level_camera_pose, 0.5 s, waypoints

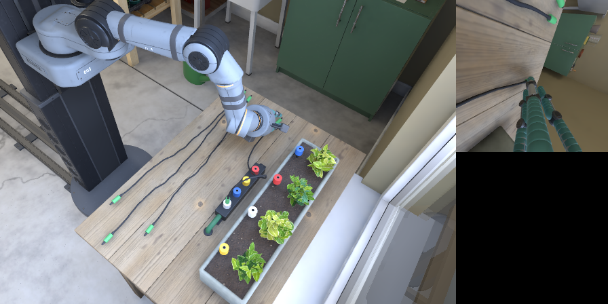R 221 935 797, 50 64 58, -44 -38 81, 25. Base. Camera 973, 4 82 57, 100 -5 0
R555734449550564558456462581025 B500500500

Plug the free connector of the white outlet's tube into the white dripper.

R558738452550564558455461581022
